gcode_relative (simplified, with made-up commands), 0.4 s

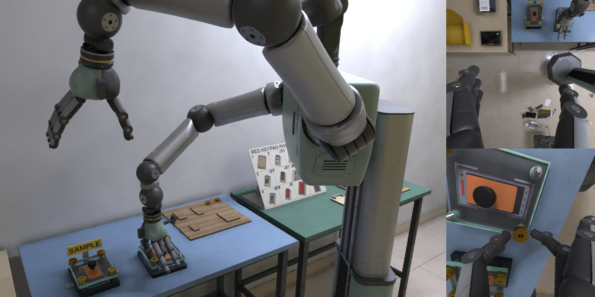R 549 -132 845, 0 -1 -100, -74 68 -1, 32, tips 0 -26 145, 23 97 134, 0 24 146, -23 97 134. L 592 259 1386, 20 -17 -97, -87 -49 -9, 126, tips 0 76 145, 23 -74 147, 0 -74 147, -23 -74 147. Base. Camera 337 1012 1588, -2 -96 -29, -100 1 1

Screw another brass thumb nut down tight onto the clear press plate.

T1 G91 G1 X0.3 Y0.3 Z-0.2 A0.2 B0.2 C43.8 S23.4
T1 M100 (thumb) 0.0 3.6 -0.1
T1 M100 (middle) 0.0 -2.0 -0.4
